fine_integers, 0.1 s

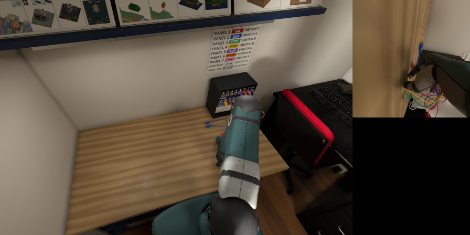R 495 -310 814, 18 -76 -62, 97 23 0, 3, tips 15 32 125, 16 58 126, 6 43 70. Base. Head -15 49. Camera 16 153 1725, 64 -17 -75, -26 -97 0
49519,-31001,81408,14583,18350,-7006,324,1507,3241,12488,1583,5797,12645,620,4334,7020,0,0,0,-2585,8504

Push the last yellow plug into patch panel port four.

49479,-31024,81351,14969,18515,-6887,28,1559,3768,12370,1669,5245,12464,619,4334,6867,11,0,2,-2582,8500
